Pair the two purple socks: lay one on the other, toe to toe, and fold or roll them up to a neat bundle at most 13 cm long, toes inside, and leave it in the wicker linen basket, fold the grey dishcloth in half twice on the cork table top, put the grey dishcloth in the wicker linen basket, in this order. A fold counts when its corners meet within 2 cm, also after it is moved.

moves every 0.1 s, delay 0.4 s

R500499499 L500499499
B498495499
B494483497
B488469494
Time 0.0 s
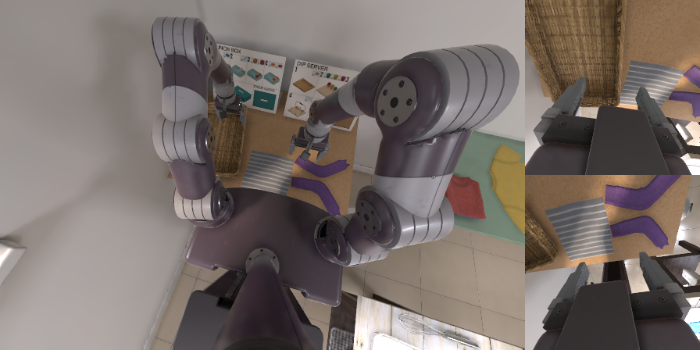C568 R537650330500600499597500475094e544538289 L463664382500600500597500475094e461555335

B483458491
B482454490
B483457491
B487466494
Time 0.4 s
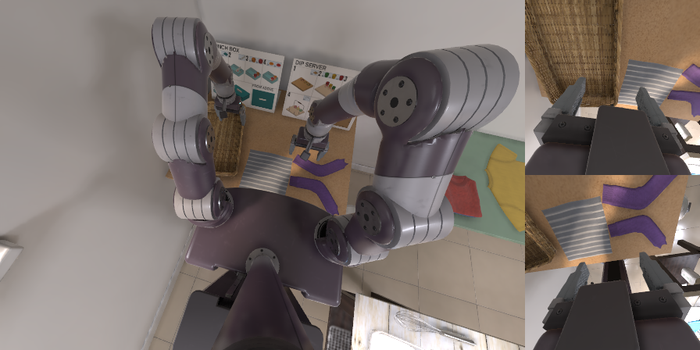C569 R539650330501600499597499475094e545538289 L464664382501600500597499475094e462555335

B492480496
hold
hold
hold
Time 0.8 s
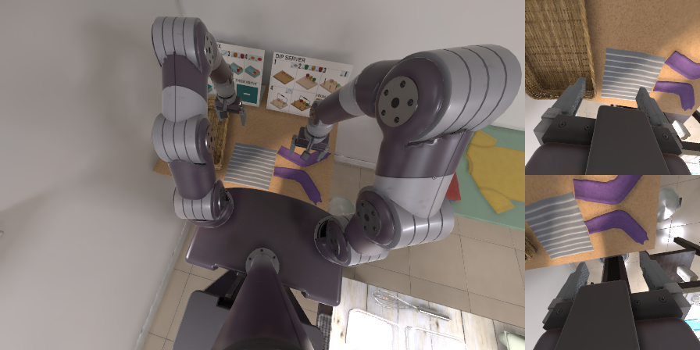C568 R536650331499600499597500475094e540538292 L462663383500600501597501475094e457555338

hold
hold
hold
hold
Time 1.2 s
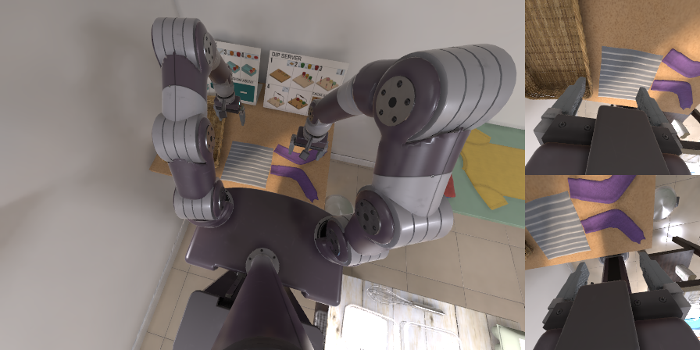C568 R537650331500600499597499475094e545538289 L463664383500600500597500475094e461555335

hold
hold
hold
R507506505500493500460 L509504499500505500460
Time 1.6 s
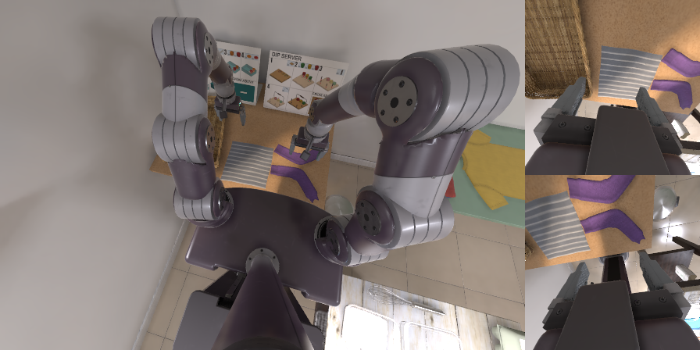C568 R537650331500600499597500475094e544538290 L463663383500600500597500475094e460555336

R514514512500486500460 L518510499500511500460
R520522519500480500460 L525516500499516500460
R524527525499475500483 L529519501499520500484
R526529527499473500500 L532521501499521500500
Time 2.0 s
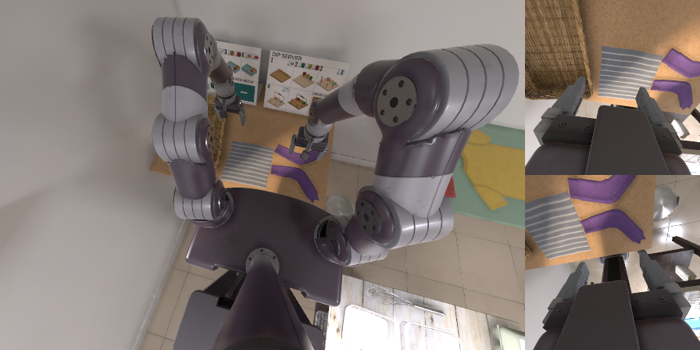C568 R538650331500600499597500476094e544538289 L464664383500600500597500474093e461555335

R527530528500471500500 L534523501499523500500
R527530528501471500500 L535523500500524499500
R528531528500470500500 L536523500500525499500
R527531528500470500500 L535524500499524499500
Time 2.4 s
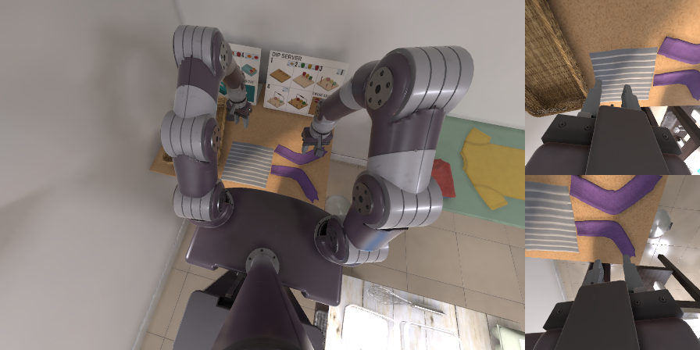C568 R546661341500600497600500509037e547545301 L475672383500600499587500450038e467560339

R527531529501470501500 L535524501499524499500
R527531529501471501500 L536524501499524498500
R528531529500471500500 L536524501499524498500
R527531529500470500500 L535524501500524498500
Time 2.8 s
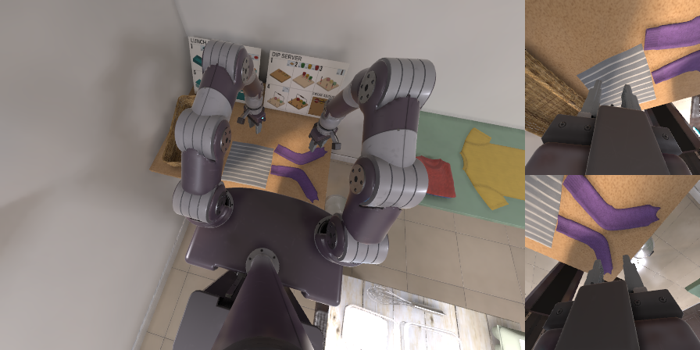C568 R558674353500600496586502551037e554558315 L490682384499600497563498422038e477569343

R526530529501470501500 L534524501500523498500
R526531528501471501500 L532526501499522499500
R525533527501473500500 L528527501499519499500
R520535522501479500500 L521528501500515498500
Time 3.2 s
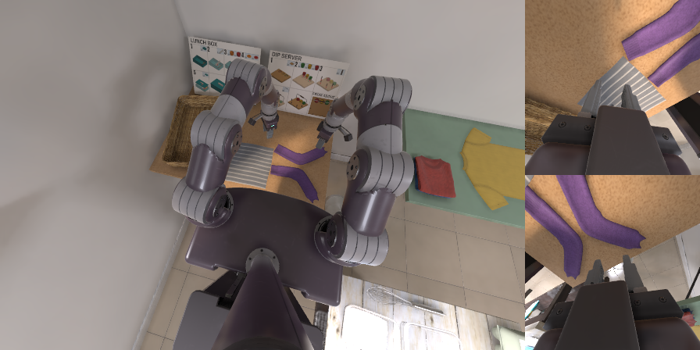C568 R570688366499600494555505583037e561575325 L506693384499600495531496405038e487582345

R513535515501485500500 L514528500500510498500
R506530507501492500500 L506524500
R501523501 L501519499501501499500
R499512499 L499510499
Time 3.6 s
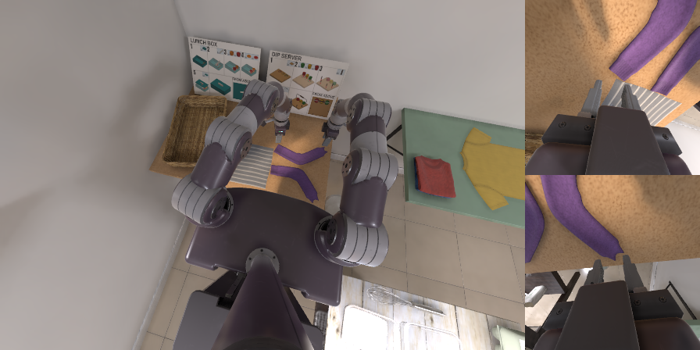C568 R581703378499600494517506598037e568597330 L519705385499600494500494400038e495597346

hold
hold
hold
hold
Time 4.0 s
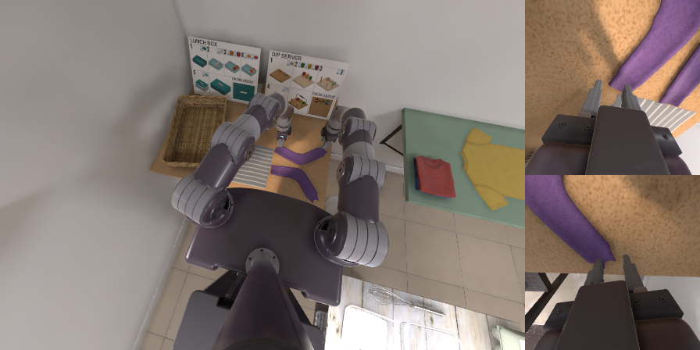C568 R583715381499600494507506600037e569616331 L522716385499600494493494400038e497608346

L499498500
R499498498
L499498499
hold
R499498499
hold
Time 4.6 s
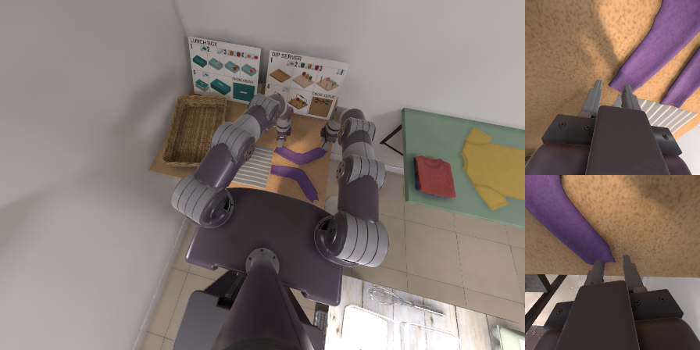C568 R583716381499600494507506600037e569617331 L522716385500600494493494400038e497609346

R500502496 L500502497
R502508492500501500500 L502508494500501500500
R502512490 L503513493500502500500
R502514492500501500500 L502515494
R501513495 L500513497
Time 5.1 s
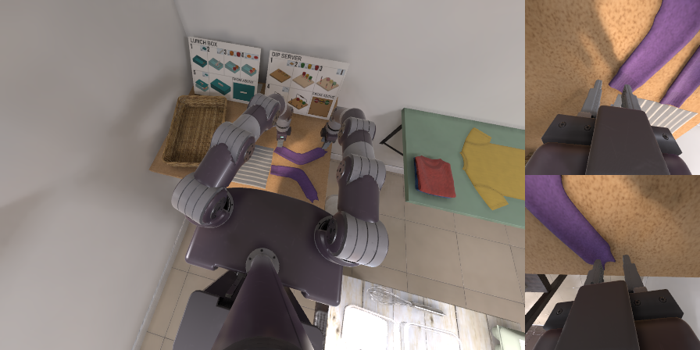C568 R583715381499600494507506600037e569616331 L522715385500600494493494400038e497609346

R500509498 L499509498
R499505498 L499505499
R499504498
hold
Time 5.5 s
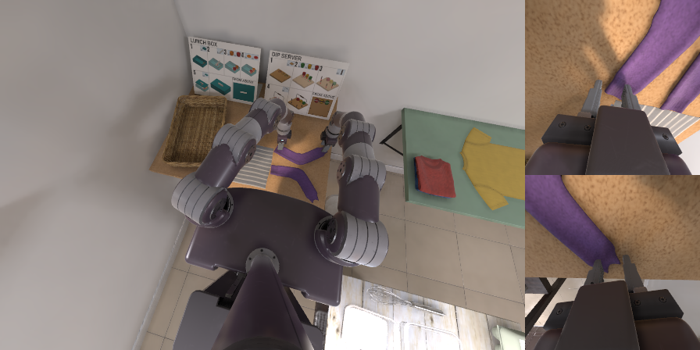C568 R584721378499600494508506599037e570619330 L523721383500600494492494401038e498613345

hold
R499502495499500500493 L499503496499500501493
R499502493498500500500 L499503493498500501500
R499502492 L498503492498500500493
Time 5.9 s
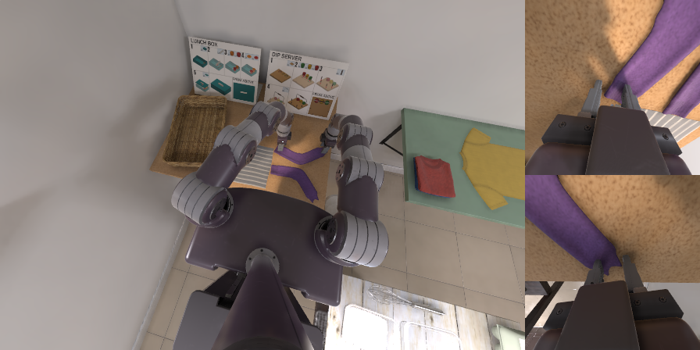C568 R585723379499600495508505600037e571622331 L523723384500600495492495400038e499616346

R499501492499500501493 L498503491
R498502491 L498503491498501501493
R499502492499501500493 L498503491
R499502493 L498503493499500500493
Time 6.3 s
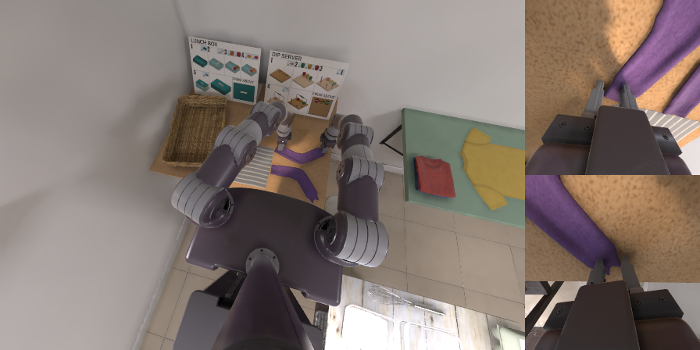C568 R585723378500600494508506599031e570621330 L523723383499600495492495400032e499615345

R499502494499500500493 L498503492
R499502493 L498504494500500500496
R499502494499500500496 L498504494
L498504496499500500497
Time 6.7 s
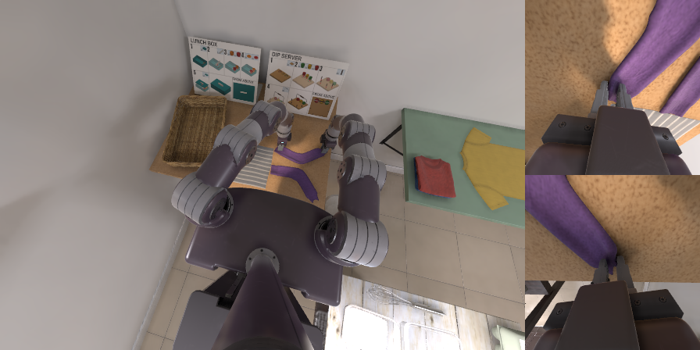C568 R584723376500600494509506599017e571619330 L523723382499600494491494401019e499614345

R499502498500500500497
hold
L498504496500500501500
hold
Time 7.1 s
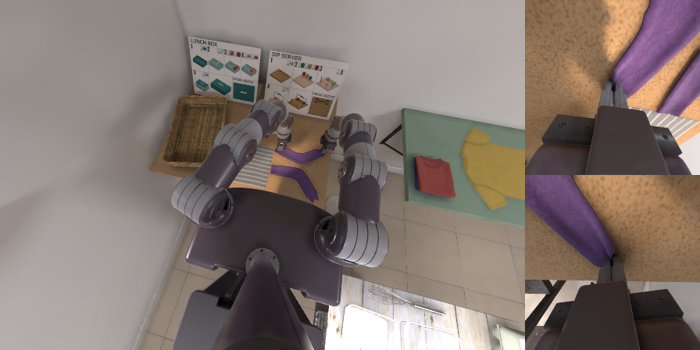C568 R584723375500600494509506599004e571617330 L523723380500600494491494401006e499613345

L498504497499500500504
R499502498499500500504 L498504497499500500500
hold
hold
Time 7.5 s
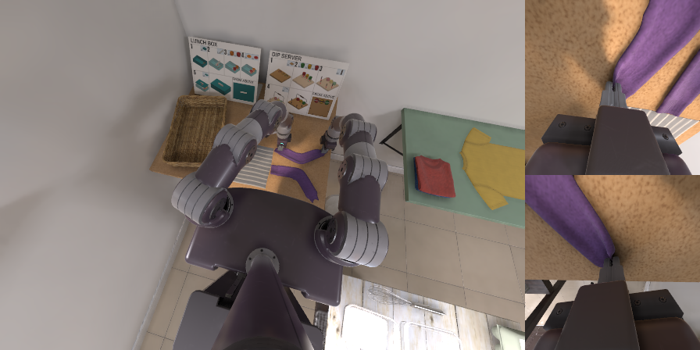C568 R584723375500600494509506599003e571617330 L523723380500600494491494401003e499613345

R499494495501500500490 L498495494500500501490
R499484492 L499486491501500500500
R500471490502500500500 L500473490502500500500
R500463487502500500500 L500464488502501500500
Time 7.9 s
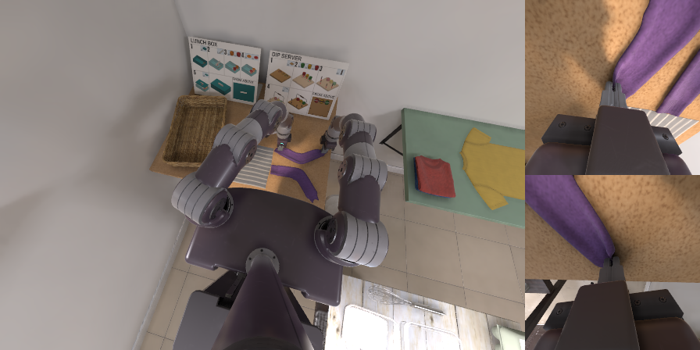C568 R584723375500600493508507599003e571618330 L523723380500600493492493401003e499613345

R499458484502502500500 L500458486503502500500
R498458479502504500500 L501458485502503500500
R497462471502508500500 L503462487502508500500
R496470463501512500500 L505470489501513500500
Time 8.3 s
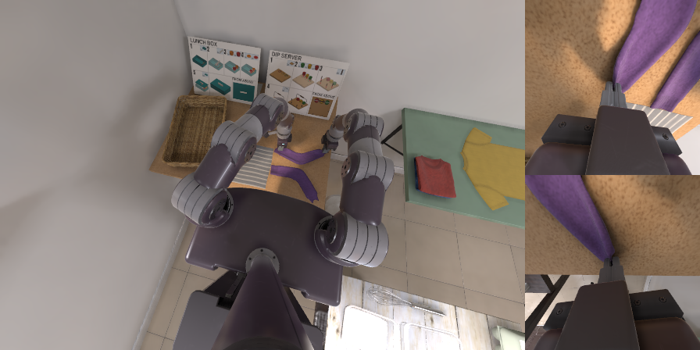C568 R584717371500600495509505600003e571607329 L523717377500600495492495400003e500605343

R495480457500517500500 L507480491500517500500
R493488454500520500500 L508489494500520500500
R493494454500521500500 L508494496500520500500
R493497456499520501500 L508497496500519500500
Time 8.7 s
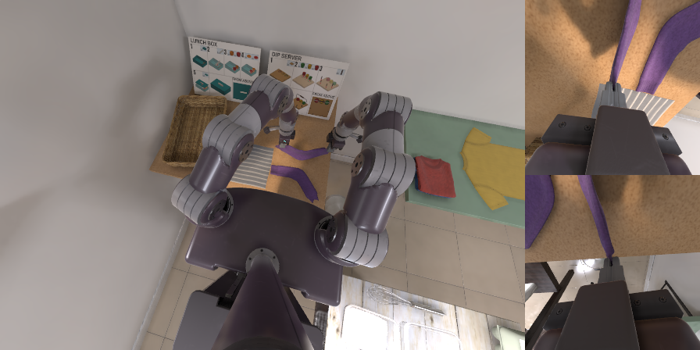C568 R584700363500600500515500599003e572585325 L524700372500600500485500401003e500586339

R494498462499517501500 L506498496500517500500
R495498470499513500500 L504498497500514499500
R496498483500508500500 L502498499
R498499495500503500500 L500499499500502500500
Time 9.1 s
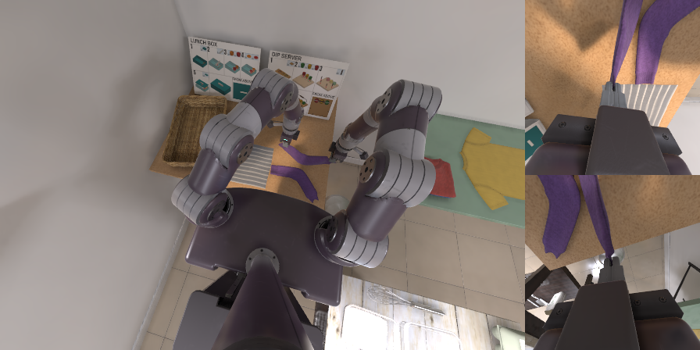C568 R581694344500600501542499591003e572572318 L527694369500600500458500409003e502581336

hold
hold
hold
hold
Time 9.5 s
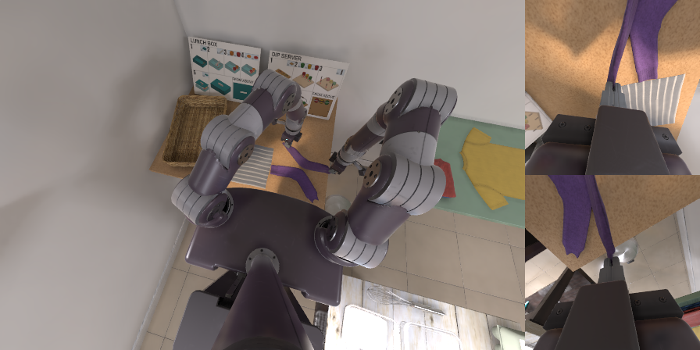C568 R579693332500600501559500581003e572569314 L530693368500600500441500419003e503581335

hold
R499499499 L499500499
hold
hold
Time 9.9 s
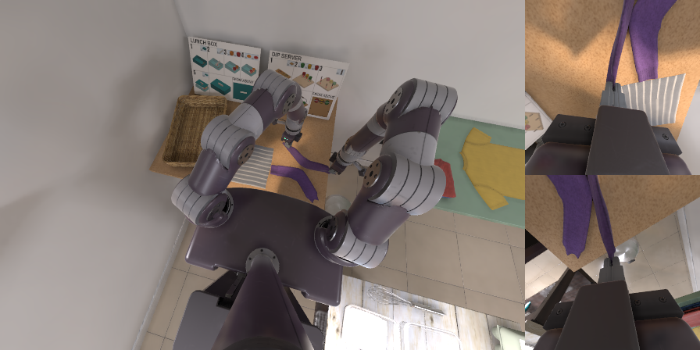C568 R579693331500600500559500581003e572569314 L530693368500600500441499419003e503581335

L499499499
hold
hold
R495503490500502500500 L497503492500502500500
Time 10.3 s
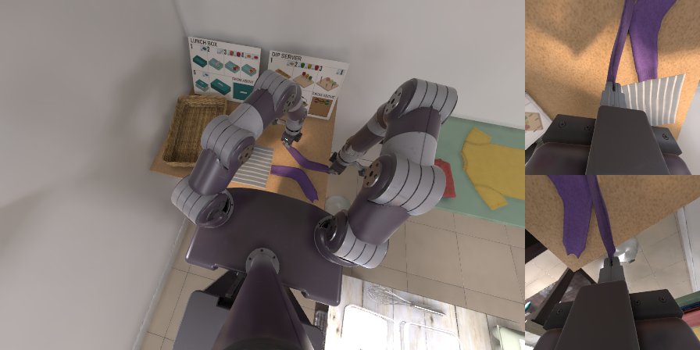C568 R579693331500600500559500581003e573569314 L530694368500600500441500419003e503581335

R492508481500503500500 L495508485500503500500
R489515477 L491515481
R486521477500501500500 L488521480500502500500
R484526479500501500500 L486525480
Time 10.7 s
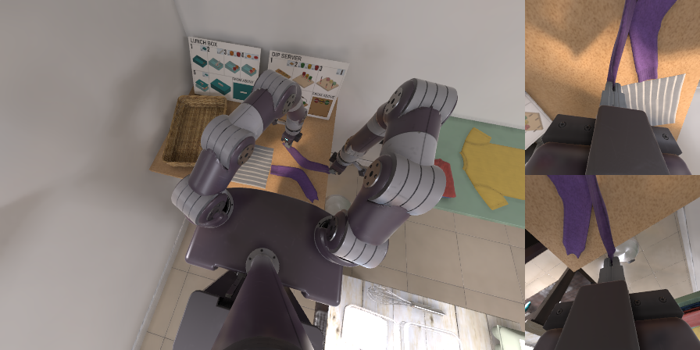C568 R579693331500600500559500580003e573569314 L530694368500600500441500420003e503581335

R484527480 L485527481
R484525481 L484526481
R484524480 L483524480501500499500
R484523479 L483523479
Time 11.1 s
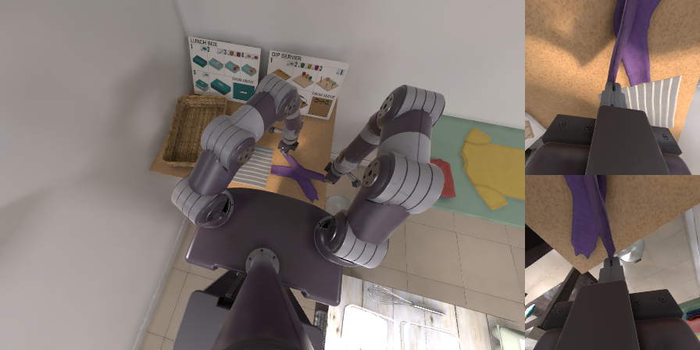C568 R574701322500600500562500579003e572574316 L526702360499600500438499422003e504583334

R485521480 L484521480
R488516484 L487516484
R490512487e496517509 L491512488e500506499
R494506493 L495506493
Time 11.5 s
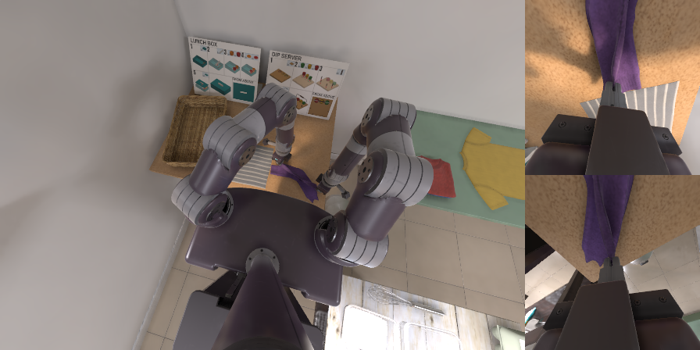C568 R568713313500600500562500579003e570585319 L519713351500600500438500422003e505589334

hold
hold
hold
hold
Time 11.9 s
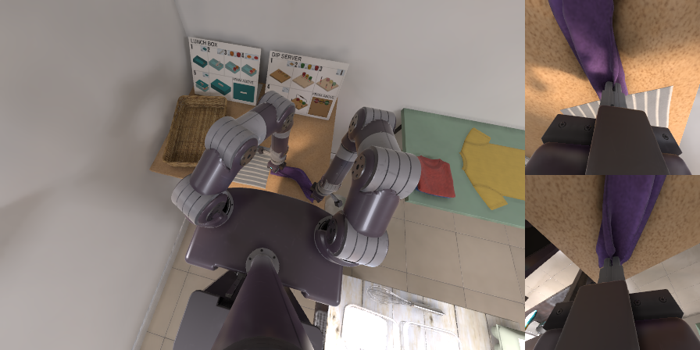C568 R563721307500600500562500579003e567596322 L514721345500600500438500422003e505595334

hold
L500500500
hold
L499499500
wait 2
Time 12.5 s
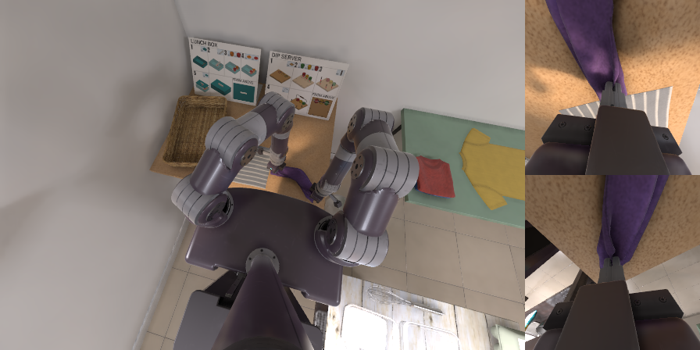C568 R563721307500600500562500579003e567596323 L514721345500600500438500422003e505596334

R499499498500500500531 L499499498500500500531
R498498497 L498498497
R495497494 L496497495
R493494492 L493495492
R493489492 L493489491
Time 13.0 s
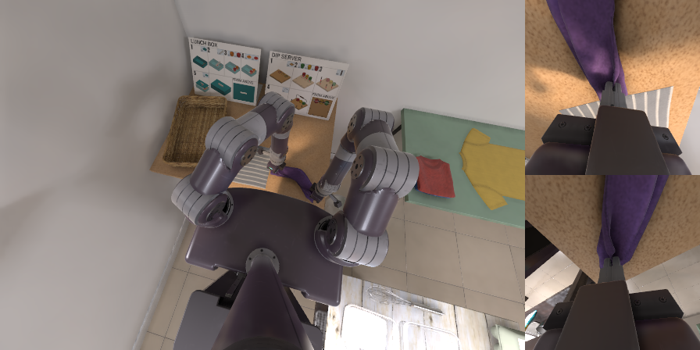C568 R563721307500600500562500579003e567596323 L514721345500600500438500422003e505596334

R494484493 L494483492
R496478495 L496478495
R501474498500502500500 L501475497500499500500
R513475501500509500500 L514480490500492500500
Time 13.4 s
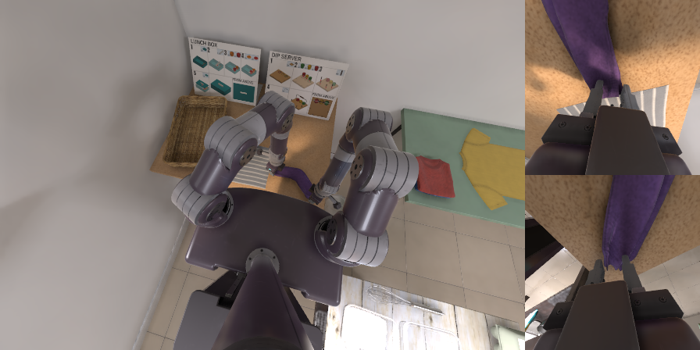C568 R561720305500600500562500579034e565596322 L513720343500600500438500422034e504595333

R526478502500517500500 L528488481500485500500
R535478503500522500500 L537490476500480501500
R537477503500524500500 L541489474500478501500
R538475504500525500500 L542491472500477500500
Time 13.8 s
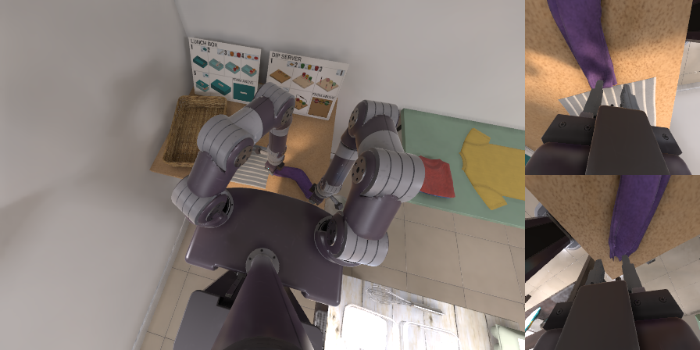C568 R560711303500600500563500578034e564587321 L512711341500600501439501421034e503585331

R537474504500525500500 L540495471500476499500
R538474504499525499500 L539500470501476500500
R537475504499525499500 L538505470502477500500
R537475504500525500500 L538510469502477500500
